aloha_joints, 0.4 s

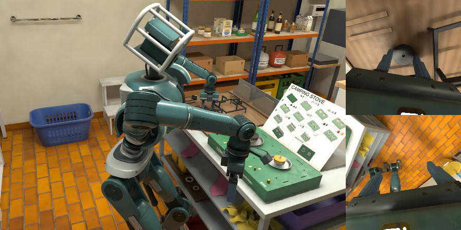R joints -23 130 23 115 -58 71 -144, 389 -304 1036, 0 0 -100, 0 -100 0, 110. L joints 68 116 -98 99 95 -62 84, 183 624 840, -1 1 -100, 97 23 -1, 49. Torso joints 374. Base. Camera 375 -1093 1662, -21 87 -45, 97 25 4
[1.189, 2.018, -1.707, 1.722, 1.665, -1.077, 1.472, 0.45, -0.401, 2.275, 0.408, 2.015, -1.008, 1.236, -2.508, 1.00, 0.374, 0.000, 0.000, 0.000]

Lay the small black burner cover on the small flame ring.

[1.180, 2.077, -1.562, 1.767, 1.687, -1.212, 1.472, 0.36, -0.401, 2.275, 0.408, 2.015, -1.008, 1.236, -2.508, 1.00, 0.374, 0.000, 0.000, 0.000]
